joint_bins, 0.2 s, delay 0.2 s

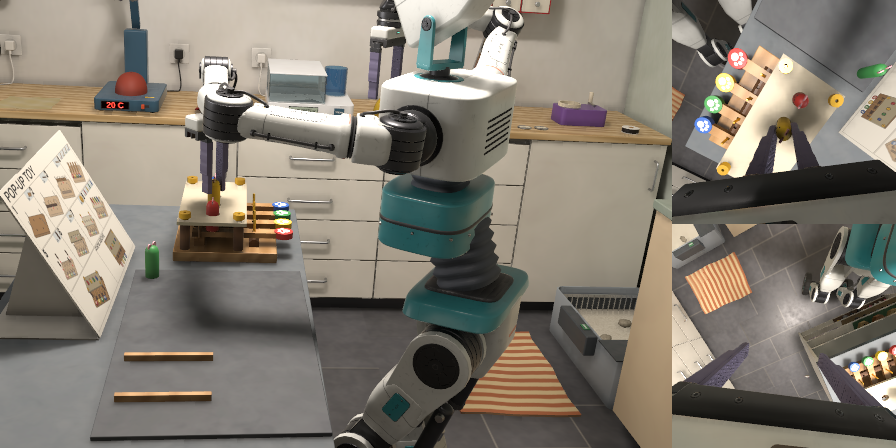R joints -9 118 35 107 -56 103 -148, 346 -372 312, 0 0 -100, 0 100 0, 128. L joints 95 27 -88 81 -87 95 -141, 524 135 139, 0 1 -100, 27 96 1, 27. Torso joints 339. Base. Camera -463 1535 693, 41 -84 -35, -89 -46 7

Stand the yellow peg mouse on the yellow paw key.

128 128 128 128 128 128 128 255 127 128 127 128 127 126 128 1 128 128 128 128
